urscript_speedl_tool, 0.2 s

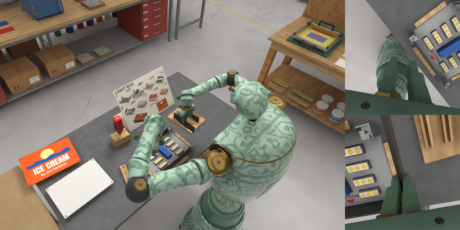R 136 1162 1036, 0 100 0, 70 0 71, 4. L -34 993 678, 0 100 -1, 10 1 100, 15. Base. Camera 1305, 4 73 68, 100 -5 0

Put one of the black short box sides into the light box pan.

speedl(in_tool([-0.067, -0.158, 0.050, -0.02, 0.00, 0.05]), a=5) # right
rq_move(255) # right
speedl(in_tool([0.000, 0.000, 0.000, 0.00, 0.00, 0.00]), a=5) # left
rq_move(220) # left
set_base([0.000, 0.000, 0.00])
